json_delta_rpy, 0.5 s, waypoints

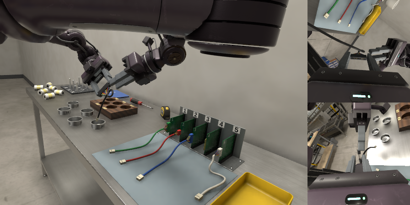R 428 -259 256, 6 84 -54, 81 -36 -46, 18. L 451 -207 232, -64 -64 -43, 15 -65 75, 49. Camera -124 -493 378, 94 18 -29, 21 -98 6

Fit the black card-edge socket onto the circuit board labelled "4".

{"right": {"position": {"x": -1.0, "y": 0.9, "z": 0.6}}, "left": {"position": {"x": 0.0, "y": 0.3, "z": 0.1}, "grip": 0.36}}
